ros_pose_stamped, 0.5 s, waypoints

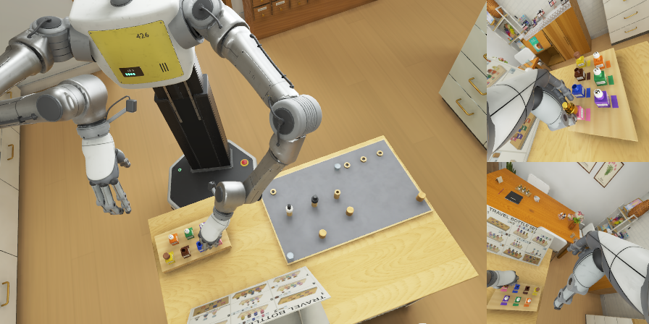R 562 11 548, 0 0 -100, 100 0 0, 104, tips 9 -10 133, 25 112 135, 7 113 135, -11 113 131. L 556 130 89, -1 -1 -100, -72 70 0, 28, tips 15 -28 134, 26 -73 136, 6 -70 135, -11 -46 60. Base. Camera 951 366 1253, -51 -9 -86, 5 99 -13
right_pose: {position: {x: 0.5624, y: 0.0109, z: 0.5476}, orientation: {x: -0.707, y: -0.707, z: 0.002, w: 0.000}}
right_gripper: {position: 0.1037}
right_thumb: {thumb_x: 0.0088, thumb_y: -0.0100, thumb_z: 0.1331}
right_index: {index_x: 0.0249, index_y: 0.1122, index_z: 0.1349}
right_middle: {middle_x: 0.0065, middle_y: 0.1127, middle_z: 0.1353}
right_ring: {ring_x: -0.0114, ring_y: 0.1131, ring_z: 0.1313}
left_pose: {position: {x: 0.5557, y: 0.1304, z: 0.0886}, orientation: {x: 0.389, y: -0.921, z: 0.003, w: 0.007}}
left_gripper: {position: 0.0276}
left_thumb: {thumb_x: 0.0149, thumb_y: -0.0278, thumb_z: 0.1337}
left_index: {index_x: 0.0258, index_y: -0.0732, index_z: 0.1360}
left_middle: {middle_x: 0.0062, middle_y: -0.0699, middle_z: 0.1349}
left_ring: {ring_x: -0.0108, ring_y: -0.0459, ring_z: 0.0603}
base: {forward: 0.0000, left: 0.0000, turn_left: 0.000}

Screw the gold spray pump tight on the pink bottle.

right_pose: {position: {x: 0.5620, y: 0.0107, z: 0.5478}, orientation: {x: -0.707, y: -0.707, z: 0.001, w: 0.000}}
left_pose: {position: {x: 0.5555, y: 0.1329, z: 0.0891}, orientation: {x: 0.826, y: -0.564, z: 0.003, w: 0.001}}
left_gripper: {position: 0.0273}
left_thumb: {thumb_x: 0.0143, thumb_y: -0.0275, thumb_z: 0.1341}
left_index: {index_x: 0.0258, index_y: -0.0731, index_z: 0.1359}
left_middle: {middle_x: 0.0062, middle_y: -0.0718, middle_z: 0.1349}
left_ring: {ring_x: -0.0107, ring_y: -0.0437, ring_z: 0.0689}
base: {forward: 0.0006, left: -0.0003, turn_left: 0.000}
